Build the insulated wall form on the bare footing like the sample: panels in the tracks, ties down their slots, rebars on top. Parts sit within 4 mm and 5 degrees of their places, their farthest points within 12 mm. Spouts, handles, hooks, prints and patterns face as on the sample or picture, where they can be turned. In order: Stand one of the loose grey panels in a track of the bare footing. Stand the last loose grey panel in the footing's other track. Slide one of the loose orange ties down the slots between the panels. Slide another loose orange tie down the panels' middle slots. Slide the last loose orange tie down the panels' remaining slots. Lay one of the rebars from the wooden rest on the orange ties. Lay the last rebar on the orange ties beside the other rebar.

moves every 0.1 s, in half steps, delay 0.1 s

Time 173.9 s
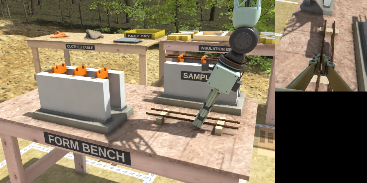C520 R555606474465592516542500591007e586411452

R500442500
R500416500
R500400500
R498398500
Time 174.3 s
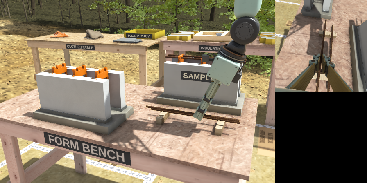C520 R555596474466592517543500590007e586401447

R486400504
R473400506
R449406513
R428412518
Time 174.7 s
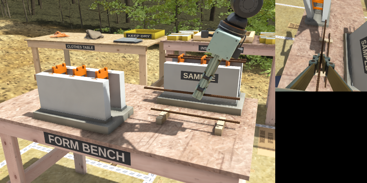C520 R553576475466593516543500590007e587382435

R416418522
R414420522
R414422520
R412422522
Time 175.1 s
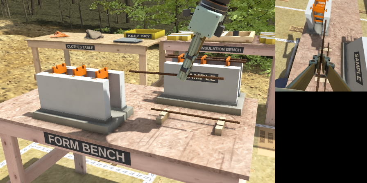C520 R537559478467593516542500591007e578370423

R412424522
R410428522
R401444526
R393460529
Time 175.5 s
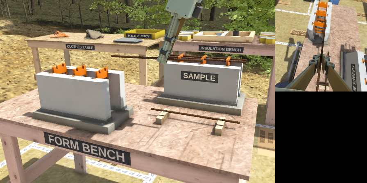C520 R519544482467593516542500591007e570364413

R389480529
R387490530503502504500
R385494528
R385498528
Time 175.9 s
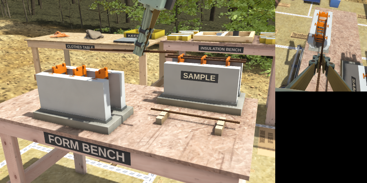C520 R497539488467593515543500590007e558367411

R385498528
R385500528
R385506528
R388518525
